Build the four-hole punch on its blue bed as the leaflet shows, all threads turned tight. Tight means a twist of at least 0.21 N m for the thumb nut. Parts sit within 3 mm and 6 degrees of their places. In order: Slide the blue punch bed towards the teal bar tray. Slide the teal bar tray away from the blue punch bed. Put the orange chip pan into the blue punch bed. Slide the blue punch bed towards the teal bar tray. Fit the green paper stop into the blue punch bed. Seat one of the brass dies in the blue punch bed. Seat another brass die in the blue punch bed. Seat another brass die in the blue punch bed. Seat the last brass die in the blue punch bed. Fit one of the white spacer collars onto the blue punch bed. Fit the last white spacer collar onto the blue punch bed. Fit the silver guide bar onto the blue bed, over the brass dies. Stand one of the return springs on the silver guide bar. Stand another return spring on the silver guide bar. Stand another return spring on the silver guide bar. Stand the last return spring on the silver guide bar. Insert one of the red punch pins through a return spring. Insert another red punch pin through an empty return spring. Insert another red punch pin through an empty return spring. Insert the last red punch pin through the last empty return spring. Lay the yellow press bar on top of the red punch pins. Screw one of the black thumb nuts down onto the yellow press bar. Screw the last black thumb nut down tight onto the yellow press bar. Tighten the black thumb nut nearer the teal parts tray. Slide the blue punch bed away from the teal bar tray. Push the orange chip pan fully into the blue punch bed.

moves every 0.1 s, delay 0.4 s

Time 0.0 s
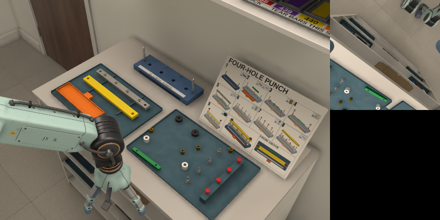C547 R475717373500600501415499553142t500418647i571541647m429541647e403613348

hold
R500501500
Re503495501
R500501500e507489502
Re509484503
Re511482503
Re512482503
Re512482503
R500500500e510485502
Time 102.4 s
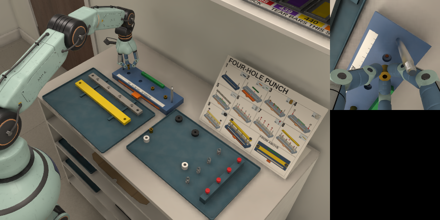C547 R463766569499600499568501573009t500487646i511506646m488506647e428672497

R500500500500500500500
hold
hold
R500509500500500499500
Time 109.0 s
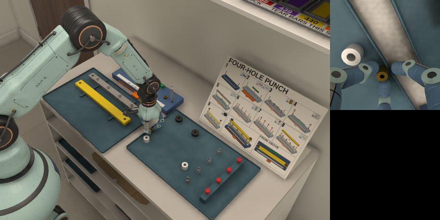C547 R492778486500600500523500597019t500483646i515509647m484508647e452643460

Rt500503499i498499499m504497498
Rt500508497i493496496m509494496
hold
Rt500507497i492496496m509494496
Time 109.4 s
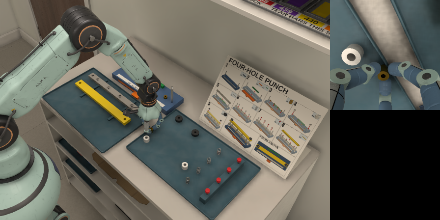C547 R492778486500600500523500597014t500484647i512507647m487508647e452643460

Rt500508497i491495495
Rt500509496i490495494m510493494
Rt500510495i490494493m512492493
hold
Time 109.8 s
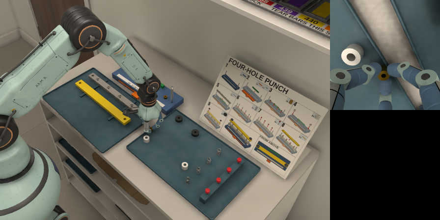C547 R492778486500600500523500597011t500486647i511506646m488508646e452643460

R500499500i492495495
R500491502
R499483505
R496483517500503500500
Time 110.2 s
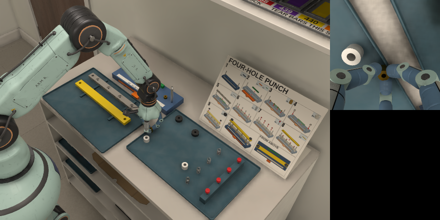C547 R492778486500600500523500597009t500486647i509505645m489508646e451643460

R494487532500507500500
R492490541500509500500
R491491546500510501500
R491491547500510500500
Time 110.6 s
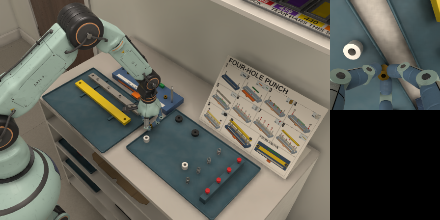C547 R491772490500600500525500597010t500486647i510506645m489508646e449639461

R491491548500510500500t500511495m512490492
R491492548501509500500t500510495i492495496m511491493
R491493547501509500500t500511495i491494496m512490493
R491494547501510500500t500510495i492494496m511491493
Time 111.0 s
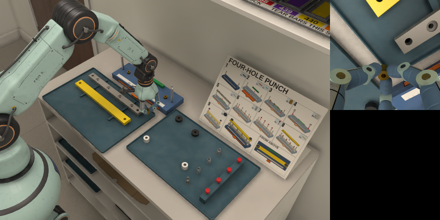C547 R487768509500600499539501592010t500486647i510506645m489508646e444642469

R491495547500510500500t500511495i491494495
R490495547500510500500t500510495i492494495
R490495548501510500500
R492497543501510500500t500512494i490494494m512490492
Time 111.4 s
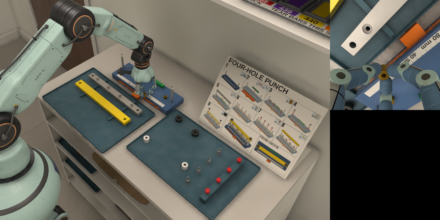C547 R483765530500600500552500585010t500486647i510506646m489508646e440648478

R493499536501509500500t500510495i492495496m511491493
R496507523501505499500t500512495i491494495m512490492
R499513509t500510495i492495496m511490493
R499510502
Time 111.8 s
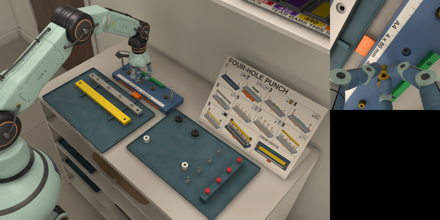C547 R479763548499600499563501578010t500486647i510506646m490508646e437656485

hold
R500500500
hold
R501501500500501501500
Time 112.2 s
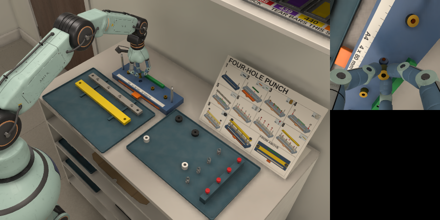C547 R477766557500600499568500573010t500486647i510506646m490508646e435666491

R502509499502500504500
R502516498504500506500
R502511499503500504500
R501503499
hold
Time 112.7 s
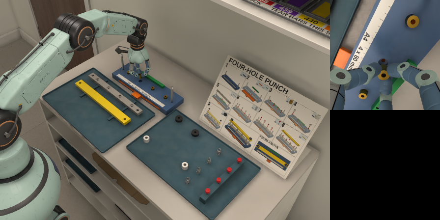C547 R477767557499600500568501573010t500486647i510506646m490508646e437667491

hold
R500500501
R499500501t501511495i493495496
hold
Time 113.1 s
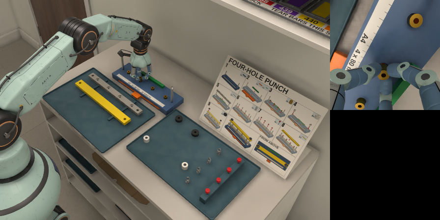C547 R478771556494600504568501573010t500486647i510506646m490508646e438669490

hold
hold
hold
R501500499
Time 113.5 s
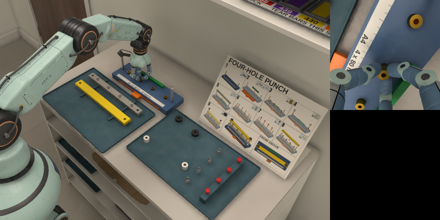C547 R478771556494600504568501573010t500486647i510506646m490508646e438669490

hold
R500500500
hold
hold
R500501500
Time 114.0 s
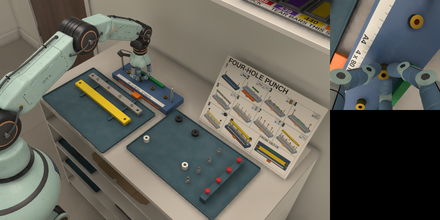C547 R478771556494600504568501573010t500486647i510506646m490508646e438669490

R500503500
R500504500
R500503500
R500502500t501512494m510489493
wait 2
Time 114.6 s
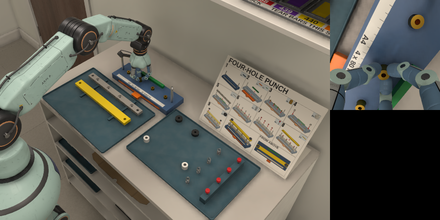C547 R478772556494600504568501573010t500486647i510506646m490508646e438669490

Rt501510495i494496497m509491494
Rt500505498i497498499m504496498
Rt500499500i501500500m499500500
Rt500497500i502501500m498501500
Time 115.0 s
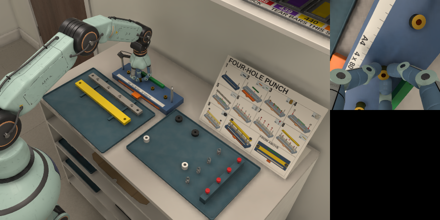C547 R478773556494600504568501573010t500486647i510506646m489507646e438670490

Rt500496500i504502500m496502500
hold
Ri503502500
Ri502502500
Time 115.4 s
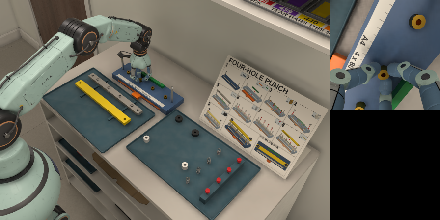C547 R478773556494600504568501573013t500484647i511506647m488508647e438670490

Ri502501500m499500500
hold
hold
R501491498
R502483494t500496500i504502500m496502500
